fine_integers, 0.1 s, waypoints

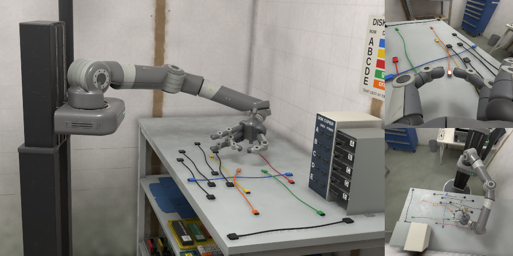R 626 72 73, -29 -87 -39, -96 29 6, 17, tips 0 -21 158, 30 122 160, 0 19 160, -30 124 157. Base. Camera 432 -1663 613, 0 97 -26, 100 2 5
62563,7150,7277,12578,-16293,7606,1716,0,-2134,15806,3034,12177,15962,0,1911,16039,-3034,12443,15710,0,0,0

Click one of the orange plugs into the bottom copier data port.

62226,6547,6966,14324,-18534,5749,1749,0,-2168,15818,3034,12598,15546,0,1924,16031,-3034,12433,15721,1,0,-1
